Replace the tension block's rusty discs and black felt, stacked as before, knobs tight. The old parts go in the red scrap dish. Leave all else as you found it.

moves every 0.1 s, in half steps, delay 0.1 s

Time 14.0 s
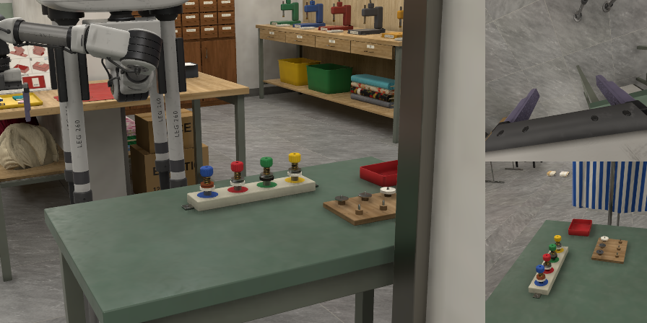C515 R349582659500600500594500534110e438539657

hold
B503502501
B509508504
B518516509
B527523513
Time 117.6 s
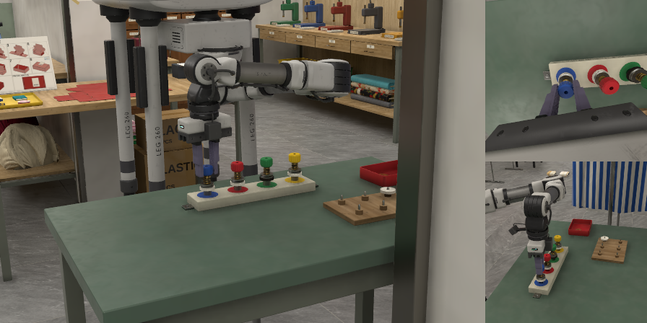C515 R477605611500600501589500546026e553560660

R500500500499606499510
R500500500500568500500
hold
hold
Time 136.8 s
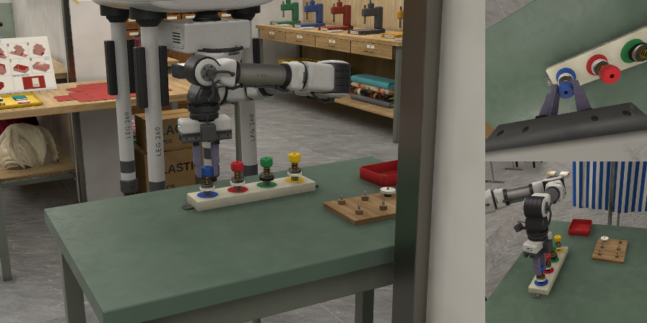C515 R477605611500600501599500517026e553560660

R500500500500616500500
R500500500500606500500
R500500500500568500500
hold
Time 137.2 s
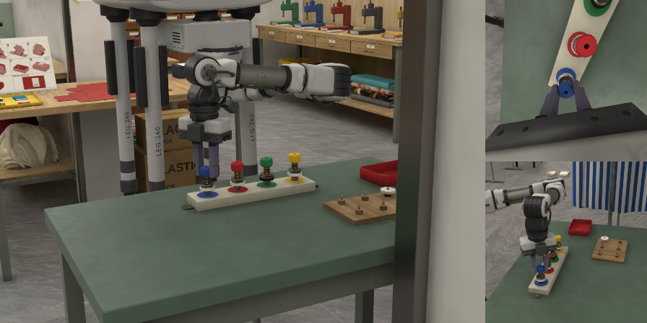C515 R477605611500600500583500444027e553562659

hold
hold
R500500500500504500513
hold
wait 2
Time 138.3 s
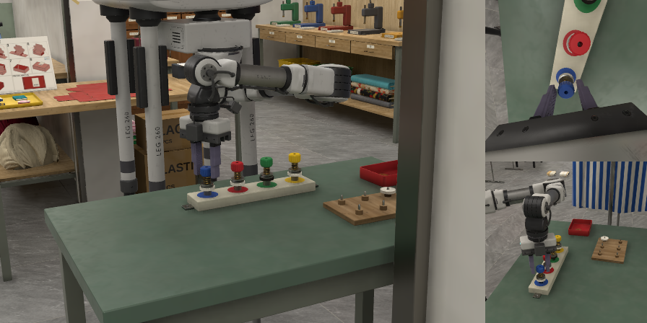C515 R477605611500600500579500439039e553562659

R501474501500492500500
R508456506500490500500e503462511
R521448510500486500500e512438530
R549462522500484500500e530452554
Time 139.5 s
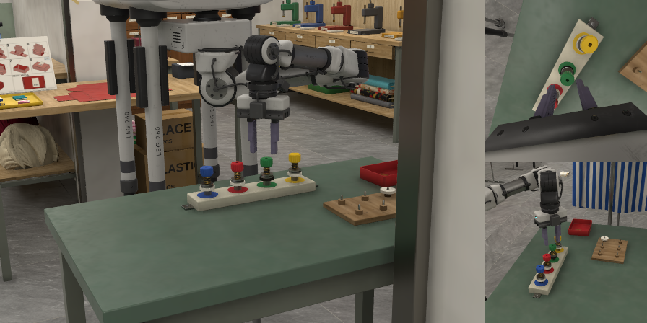C515 R510597627500600500593500463039e569557693

R504508502
R501502501
hold
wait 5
R499512501
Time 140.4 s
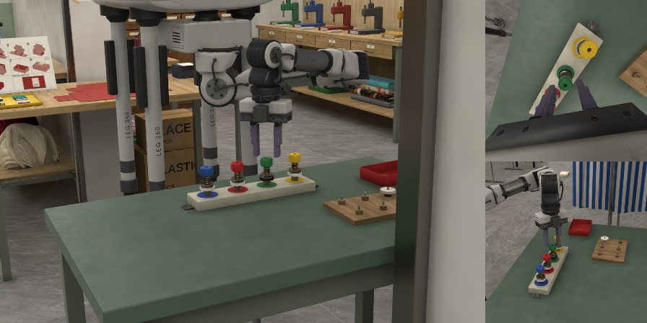C515 R511599627500600500594500465039e569558694

R499524501
R499528501
R500526500
R500516500
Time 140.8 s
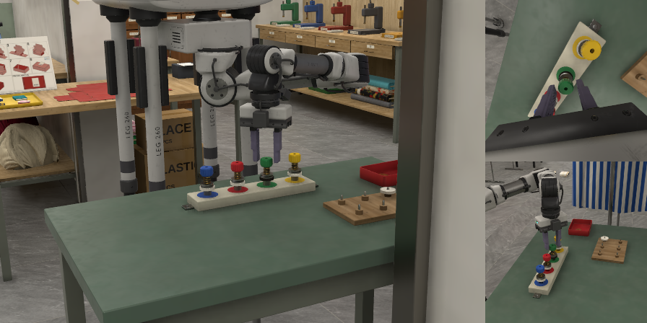C515 R511603628500600500594500465039e570560695

R500506500
hold
R500500500500500500477
hold
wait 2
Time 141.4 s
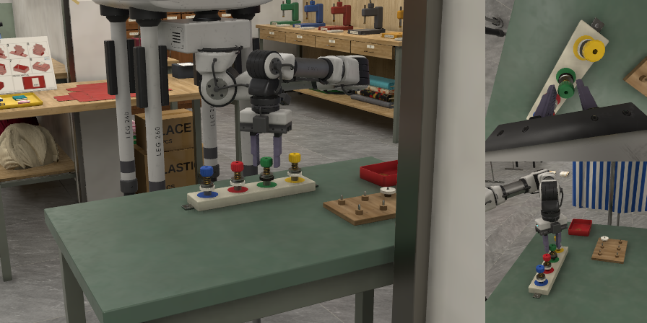C515 R511605628500600500594500465039e570562695

hold
hold
hold
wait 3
R500500500500454500500
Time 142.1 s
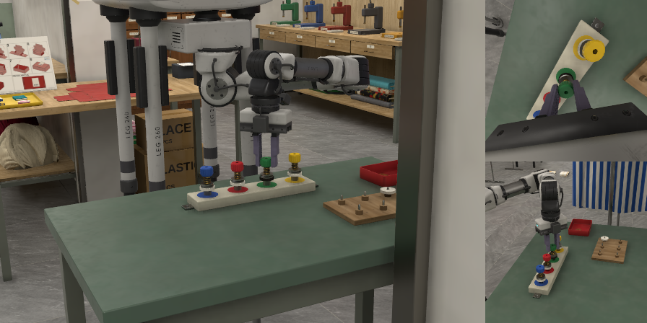C515 R511605628500600500594500465027e570562695

R500500500500406500500
R500500500500386500500
R500500500500386500500
R500500500500386500500
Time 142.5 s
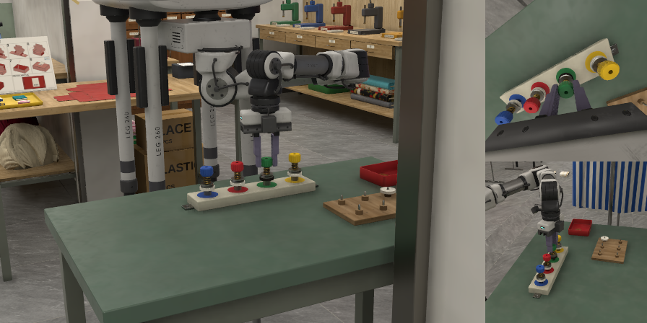C515 R511605628500600500596500528027e570557696

R501500499500386500500
R501500499499386501500
R501500499499384501500
R500500500500384500500
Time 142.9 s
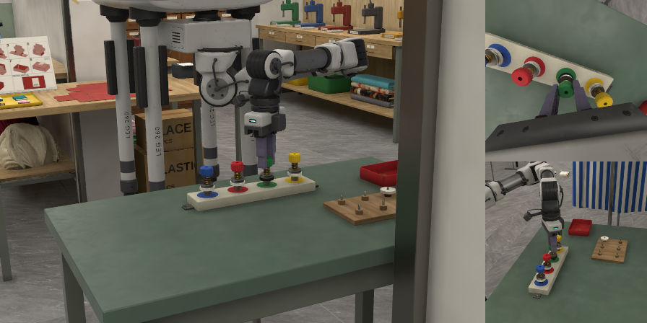C515 R511605628500600501544499590027e569550697

R500500500499386499500
R500500500497386500500
R500500500497386500500e497484508
R500500500499386499500e498490504
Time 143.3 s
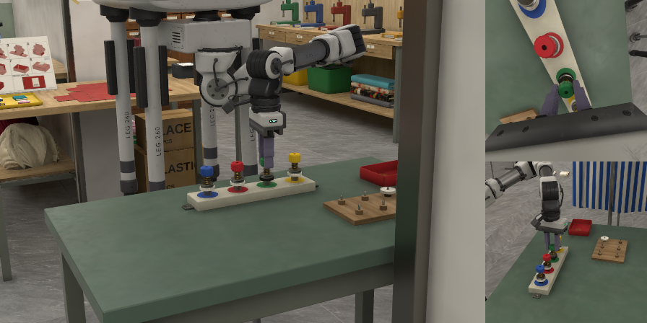C515 R511605628500600501462499593027e567542699

R500500500499386499500e501500501
R500500500499386499500e501502501
R500500500499386499500e501496504
R500500500499384499500e501502501
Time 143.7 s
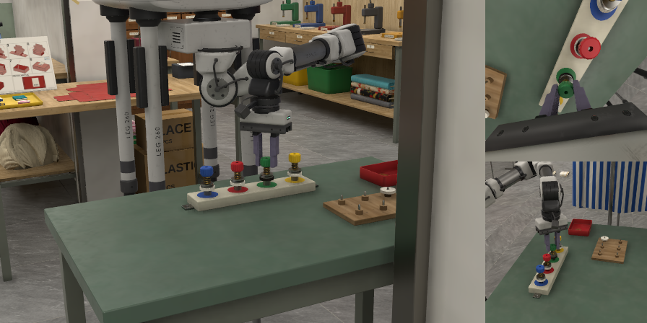C515 R511605627500600501406499534027e567542699

R500500500499384499500
R500500500499386499500e501502501
R500500500499386499500e501500501
R500500500499386499500e503504500
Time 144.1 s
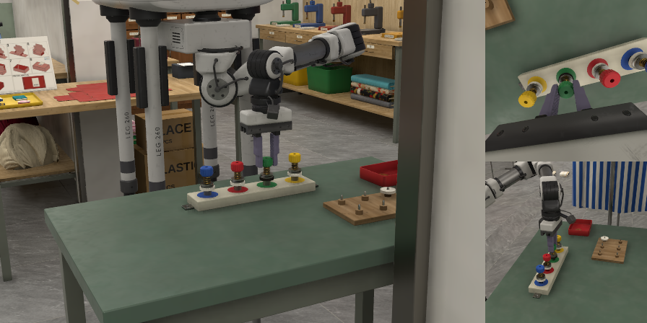C515 R511605627499600500412500453027e566541699

R500500500499386499500e501500501
R500500500500386500500e499494501
R500500500500392500510e500500500
R500500500500432500509e503508500
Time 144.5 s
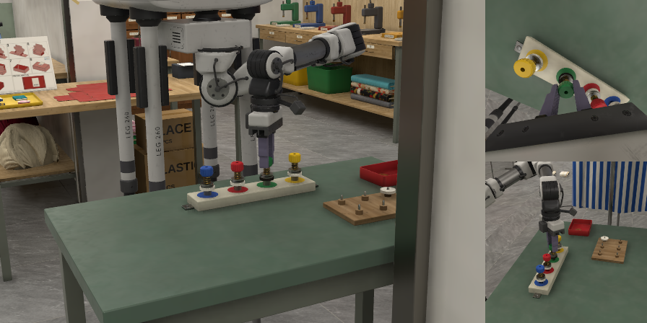C515 R511605628500600500475500403027e566541699

R500500500500474500500
hold
hold
hold
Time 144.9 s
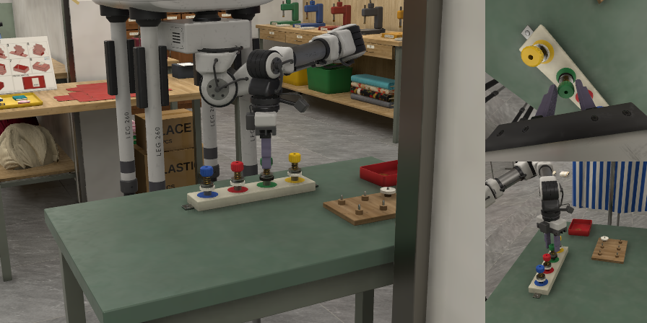C515 R511605628500600500496500400036e567542699

R500500500500508500500
R500500500500546500500
R500500500500588500500
R500500500500610500500
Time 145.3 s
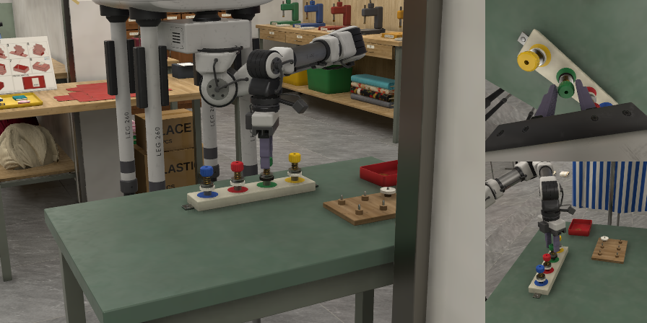C515 R511605628500600500474500404036e567543699

R500500500500614500500e510544490
R500500500500616500500
R499500499500616500500
R500500500499614499500
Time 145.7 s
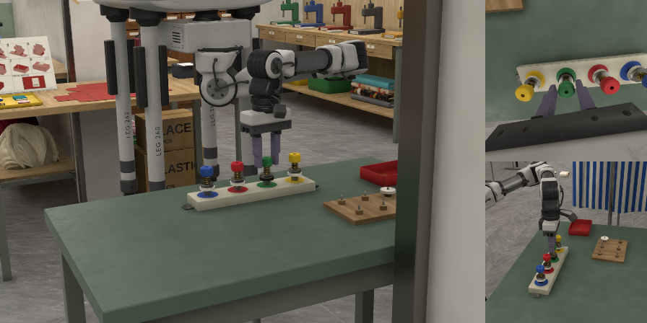C515 R511605628500600500411500455036e569552697

R500500500500614500500
R500500500500614500500
R500500500500614500500e500514494
R500500500501614499500e501496501
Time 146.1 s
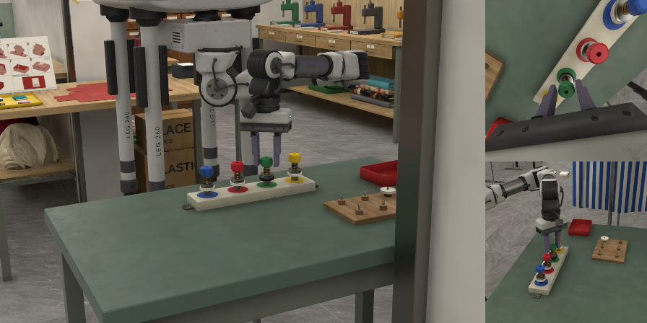C515 R511605627499600500407500536036e570558696

R500500500501614499500
R500500500500614500500e500510497
R500500500500614500500e500494503
R500500500500614500500
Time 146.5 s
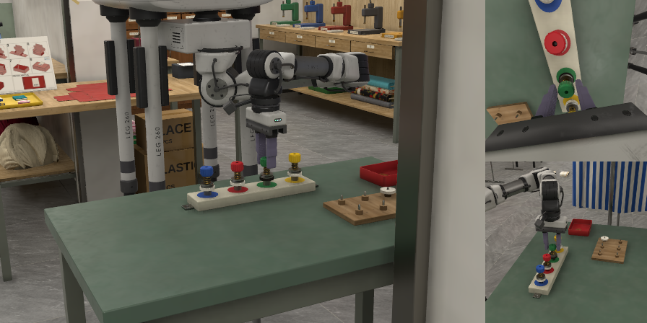C515 R511605627500600500464500593036e570559695

R500500500500614500500e500508497
R500502500500614500500e499492501
R500500500500616500500
R500498500501616499500
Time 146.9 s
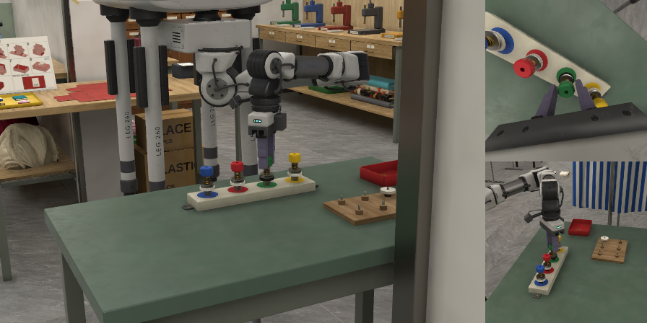C515 R511605627500600500545500589036e570559695

R500500500500614500500e499492501
R500502500500614500500
R501500501499614499500e500506500
R500500500500614500500
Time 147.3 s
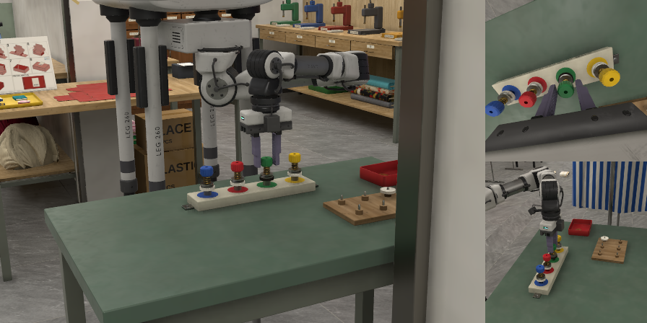C515 R511605628500600500597500526036e570559695

R500500500500606500500
R500500500500568500500
hold
R500500500500504500500
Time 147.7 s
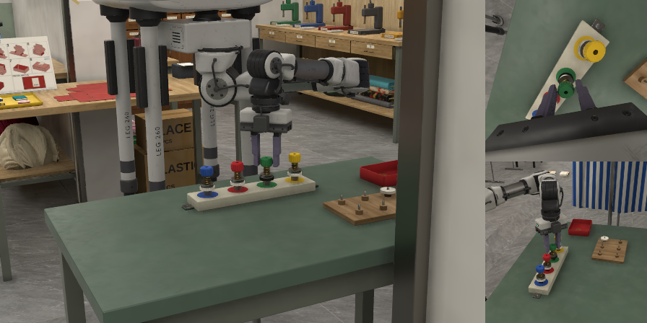C515 R511605628500600500594500465036e570563694

R500500500500500500480
hold
hold
hold
hold
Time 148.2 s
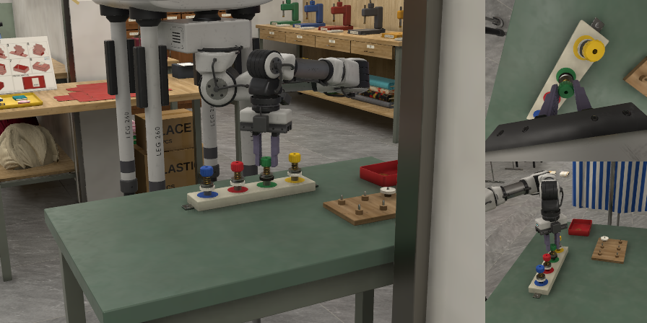C515 R511605628500600500594500465027e570563694

hold
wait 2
R500500500500454500500
R500500500500408500500
R500500500500388500500
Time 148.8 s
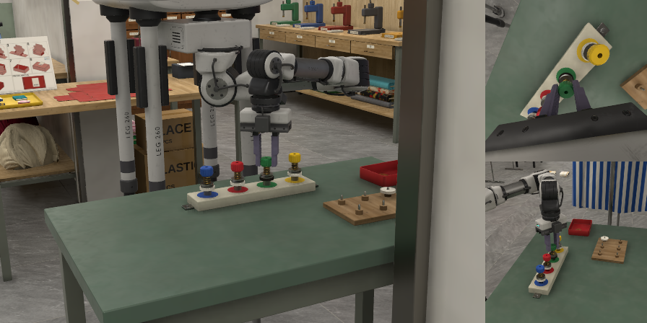C515 R511605628500600500599500487026e570562695

R500500500500386500500
R500500500500384500500
R500500500500384500500
R500500500500386500500
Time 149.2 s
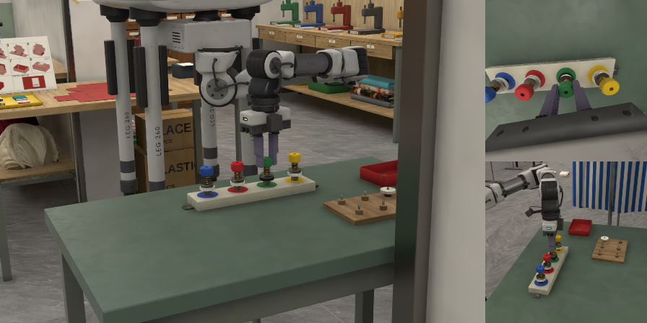C515 R511605628500600500576500565026e569556696

R500500500500386500500
R500500500500386500500
R500500500500386500500
R500500500499386501500
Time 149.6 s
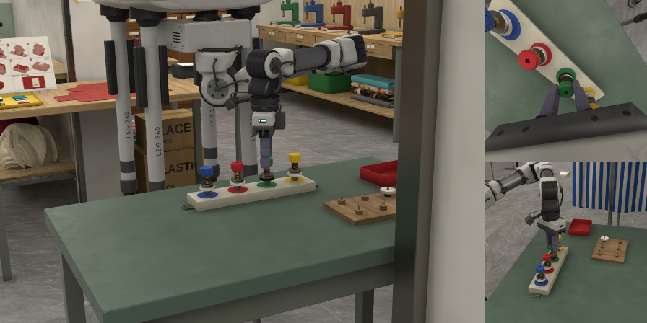C515 R511605628500600500504500600026e568548697

R500500500499386501500
R500500500499386501500e496482507
R500500500499384501500e498494504
R500500500499384501500e498496504
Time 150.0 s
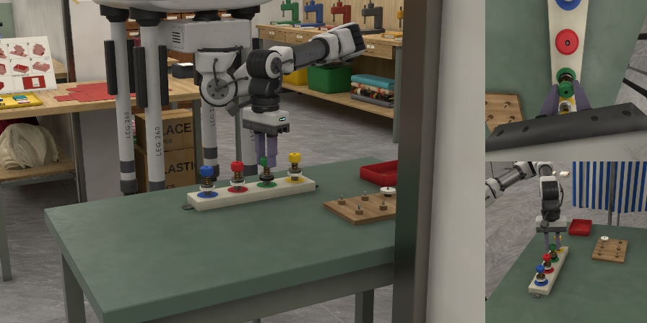C515 R511605627500600501428499570026e566541699

R500500500499386501500e501506501
R500500500499386499500e501496504
R500500500499386499500e503506500
R500500500499386499500e500500500
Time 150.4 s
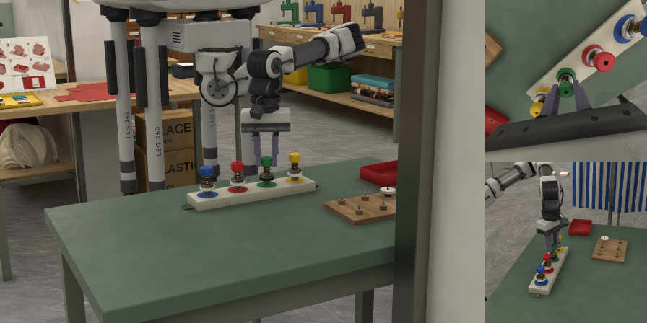C515 R511604627500600501400500493026e566541699

R500500500499386499500e501500501
R500500500499386499500e501500501
R500500500499386499500e499494501
R500500500500384500500e500500500
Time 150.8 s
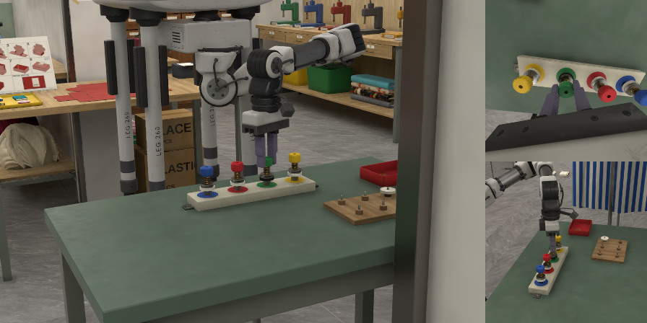C515 R511604627500600500438500421026e566542699

R500500500500392500510
R500500500499432499500
R500500500499474499500
hold
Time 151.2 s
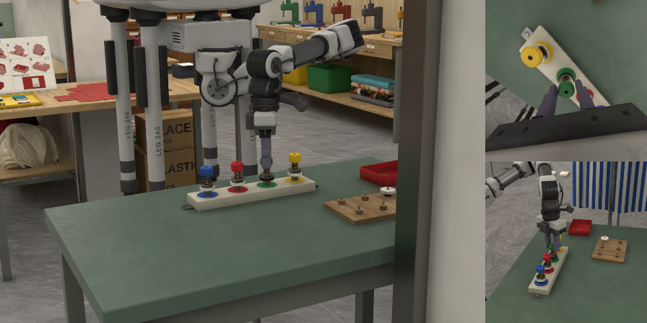C515 R511604628500600500495500400036e566539699

R500500500499508501500
R500500500500548500500e509524497
R500500500500588500500
R500500500501610499500
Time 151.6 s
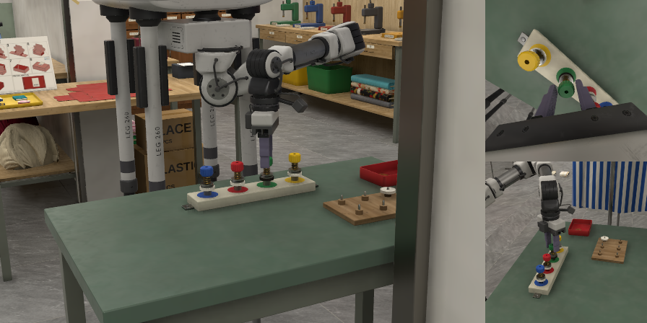C515 R511604628500600500473500404036e566541700

R500500500501614499500
R500500500500614500500e510546490
R500500500500614500500
R500500500500614500500
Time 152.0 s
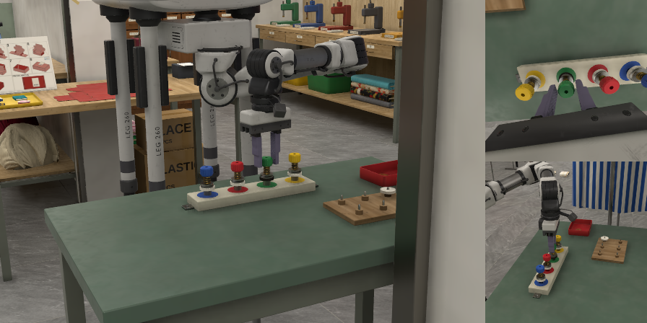C515 R511604628500600500411500455036e569549698

R500500500501614499500
R500500500501614499500
R500500500500616500500
R500500500500616500500e500516494
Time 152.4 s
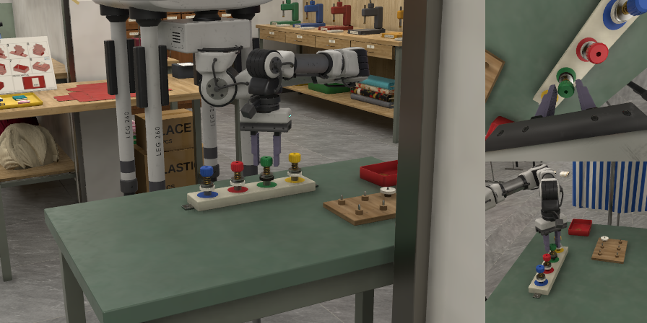C515 R511604628500600500407500536036e570556696

R500502500500614500500e499500499
R500500500501614499500
R500500500501614499500e501506499
R500500500500614500500e499492501
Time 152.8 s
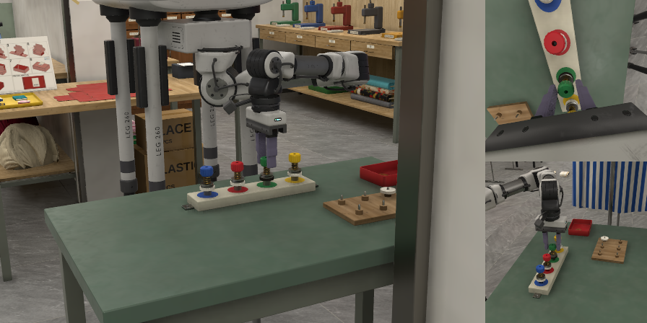C515 R511604628500600500465500594036e570559695

R500500500500614500500
R500500500500614500500e500508497
R500502500500614500500e497492500
R500500500500614500500
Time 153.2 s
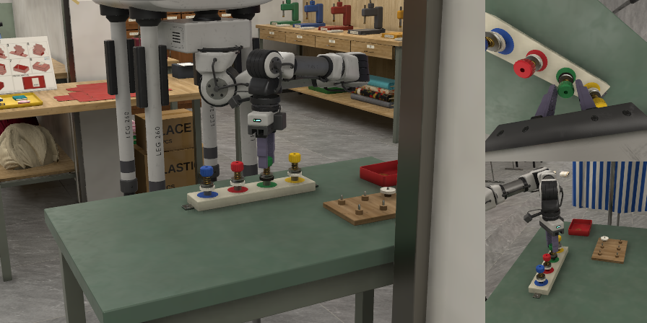C515 R511605627500600500545500589036e570560695

R500498500501616499500
R500500500501616499500e500496500
R500500500500614500500e498486504
R500500500500614500500
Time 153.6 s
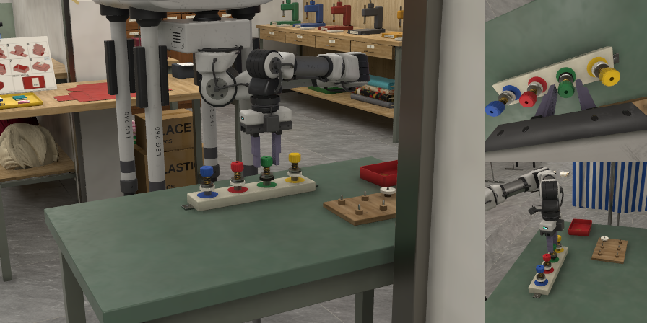C515 R511604627500600500597500525036e570559695

R500500500500606500500
R500500500500568500500
R500500500
hold
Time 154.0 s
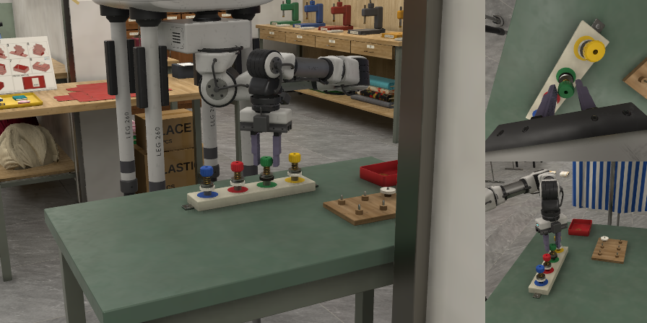C515 R511604628500600500594500465036e570562695

R500500500500500500480
R500500500
hold
hold
hold
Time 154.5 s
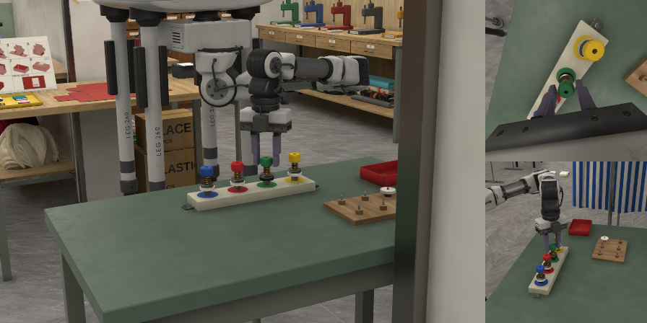C515 R511604628500600500594500465029e570562695

hold
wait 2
R500500500500454500500
R500500500500406500500
R500500500500386500500
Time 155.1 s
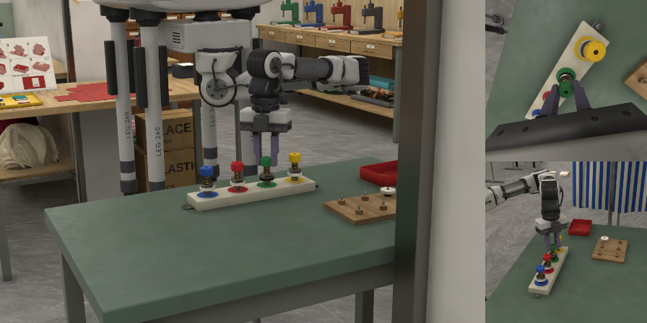C515 R511604628500600500597500476026e570561695

R500500500500386500500
R500500500500386500500
R500500500500386500500
R500500500500386500500
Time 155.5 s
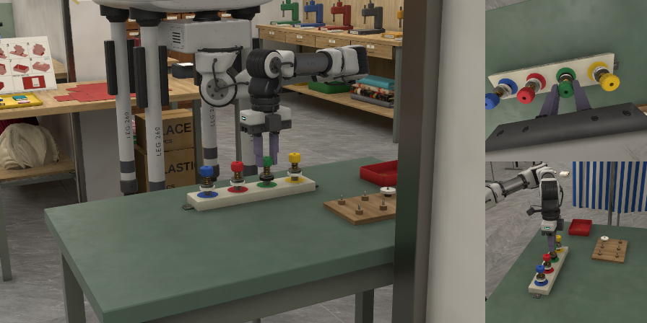C515 R511604628500600500583500556026e569554696

R500500500500386500500
R500500500500386500500
R500500500499386501500
R500500500499384501500
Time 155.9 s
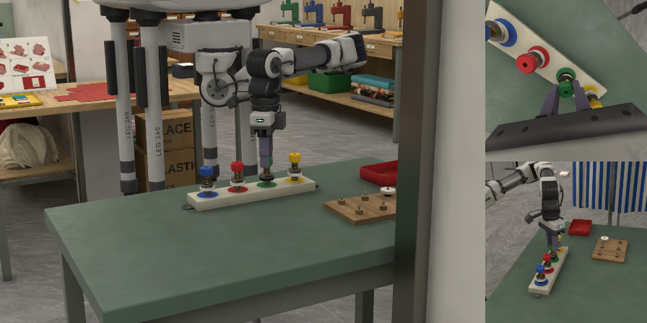C515 R511604628500600501514499599026e568547698

R500500500500384500500e494476506
R500500500499386499500e497492500
R500500500499386499500e499494501
R500500500499386499500e501502501
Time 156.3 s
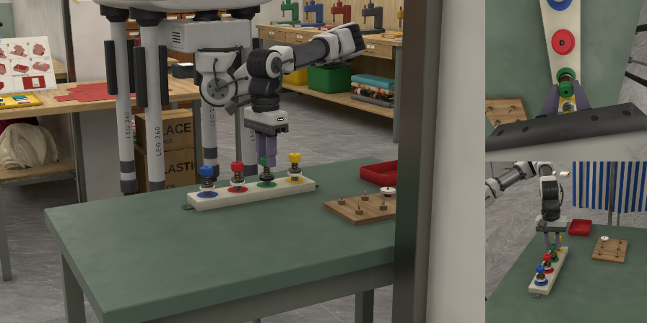C515 R511604628500600501436499576026e566541699

R500500500499386499500e500500500
R500500500499386499500e503508500
R500500500499386499500
R500500500499386499500e501502501
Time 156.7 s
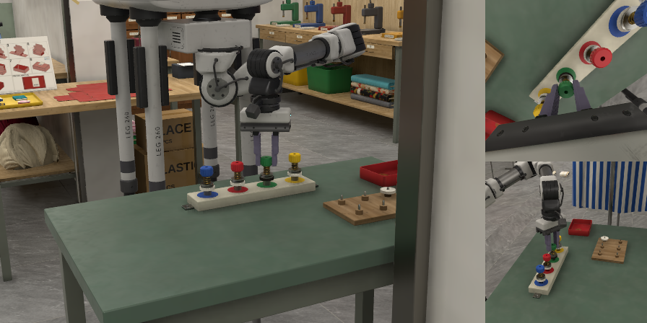C515 R511604628499600501400499504026e567542699

R500500500499384499500e501500501
R500500500499384499500e501500501
R500500500499386499500e500498500
R500500500500386500500e499494501
